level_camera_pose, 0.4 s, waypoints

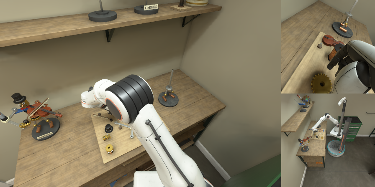R -165 742 562, -7 98 16, 92 0 40, 51, tips 21 17 177, 21 116 178, 9 62 105, -14 57 93, -30 55 84. Base. Head 0 45. Camera 803, 0 71 71, 100 0 0
R459685391493598516592500540051t500500500i500500500m500500500r500500500l500500500 B500500500 E500500

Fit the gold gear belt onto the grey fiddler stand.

R459692391492598516592500540051l501500500
